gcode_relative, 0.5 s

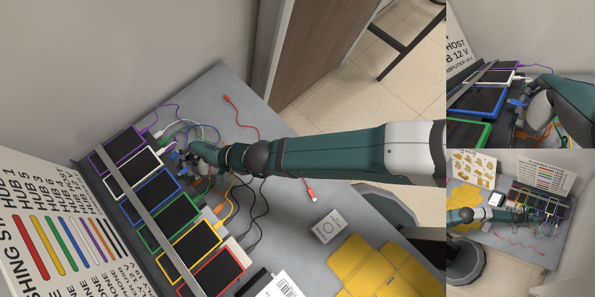R 687 515 105, 7 72 -69, 98 -16 -7, 1, tips 17 35 106, 20 57 108, 7 45 62. Base. Camera 497 501 719, 27 -16 -95, -64 -77 -5

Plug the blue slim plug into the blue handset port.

G91 G1 X2.4 Y0.5 Z-0.9 A-2.1 B-0.8 C1.5 S0.0
